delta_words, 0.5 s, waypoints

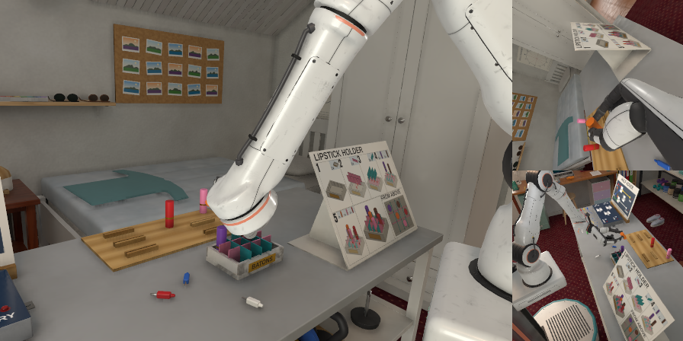R -49 238 790, -57 8 82, 74 48 47, 6, tips 20 47 176, 23 85 178, 9 64 89, -14 61 80, -31 59 72. Base. Camera 432, 2 24 97, 100 -7 0

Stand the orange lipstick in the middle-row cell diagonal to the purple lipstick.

R right 45 down 8 away 2 tipaway 2 ccw 14 tipright 31 close 6t502513497i502488496m500500500r500500500l501500500 B500500500
